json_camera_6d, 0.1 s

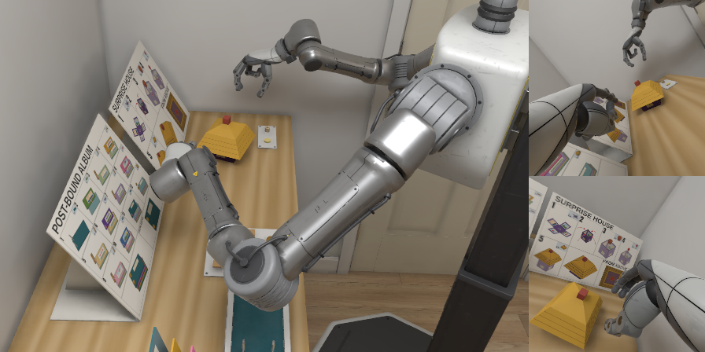R -43 -259 1597, -26 80 55, -91 -38 13, 48, tips 13 18 134, 26 82 136, 7 83 136, -11 43 71. L -199 -13 1376, -7 37 93, 1 93 -37, 0, tips 27 -85 102, 31 -119 131, 5 -43 70, -11 -41 64. Base. Camera 975, 6 -79 -61
{"right": {"position": [-0.043, -0.259, 1.597], "rotation": [-0.310, 0.468, -0.828, -0.915, -0.384, 0.125], "gripper": 0.048, "thumb": [0.013, 0.018, 0.134], "index": [0.026, 0.082, 0.136], "middle": [0.007, 0.083, 0.136], "ring": [-0.011, 0.043, 0.071]}, "left": {"position": [-0.199, -0.013, 1.376], "rotation": [0.997, 0.020, 0.071, 0.007, 0.930, -0.368], "gripper": 0.000, "thumb": [0.027, -0.085, 0.102], "index": [0.031, -0.119, 0.131], "middle": [0.005, -0.043, 0.070], "ring": [-0.011, -0.041, 0.064]}, "base": [0.000, 0.000, 0.000]}

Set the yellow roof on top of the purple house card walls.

{"done": true}
